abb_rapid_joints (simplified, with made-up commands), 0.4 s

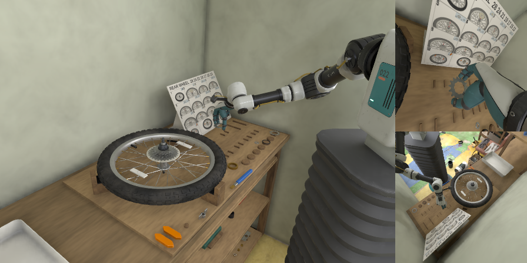R joints -15 58 90 20 -67 83, 337 -633 900, -1 2 -100, 32 -95 -2, 58, tips 15 10 125, 24 84 126, 6 84 125, -10 43 56, -22 42 51. Torso joints 444. Base. Camera 554 583 1477, -8 -89 -45, -100 7 4
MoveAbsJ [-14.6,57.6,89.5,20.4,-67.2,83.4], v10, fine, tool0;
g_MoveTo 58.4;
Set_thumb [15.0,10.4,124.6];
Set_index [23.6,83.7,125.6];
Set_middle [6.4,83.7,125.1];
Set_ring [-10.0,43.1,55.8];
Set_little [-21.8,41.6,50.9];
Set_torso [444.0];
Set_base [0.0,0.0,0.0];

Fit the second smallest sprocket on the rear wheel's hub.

MoveAbsJ [0.0,46.0,92.4,12.6,-75.2,66.1], v300, fine, tool0;
g_MoveTo 43.6;
Set_thumb [15.5,19.3,124.3];
Set_index [23.3,80.3,124.7];
Set_middle [6.4,79.3,124.7];
Set_ring [-10.3,42.5,55.8];
Set_little [-21.2,41.2,51.8];
